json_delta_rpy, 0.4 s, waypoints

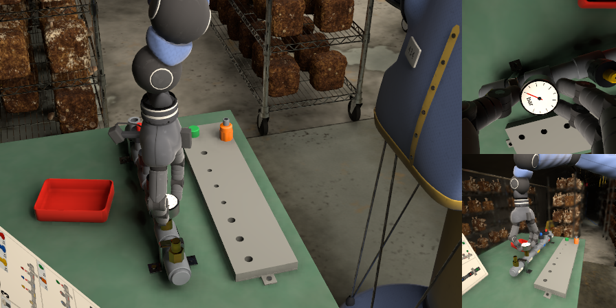R 705 139 93, 0 1 -100, -33 -94 -1, 41, tips 0 -33 177, 15 31 178, -15 30 177. Camera 832 1075 862, -21 -79 -58, -97 25 1

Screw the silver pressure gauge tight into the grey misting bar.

{"arm": {"position": {"x": 1.8, "y": -1.3, "z": -0.6}, "rotation": {"roll": -0.2, "pitch": 0.6, "yaw": -46.4}, "grip": 0.17, "thumb": {"thumb_x": 0.0, "thumb_y": 14.0, "thumb_z": -3.8}, "index": {"index_x": 0.0, "index_y": -9.2, "index_z": -2.0}, "middle": {"middle_x": 0.0, "middle_y": -8.3, "middle_z": -1.9}}}
